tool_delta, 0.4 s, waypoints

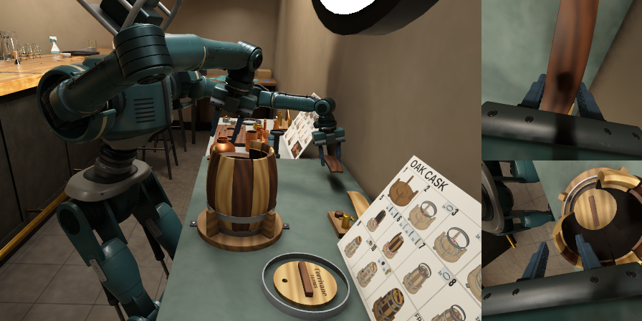R -36 260 854, -25 97 6, 96 26 -11, 46. L 355 448 1179, 20 97 -10, 98 -20 1, 48. Base. Camera 531, 1 36 93, 100 -4 0

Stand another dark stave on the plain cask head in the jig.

R546527458497527555500 L453421425508451500491 B500500500
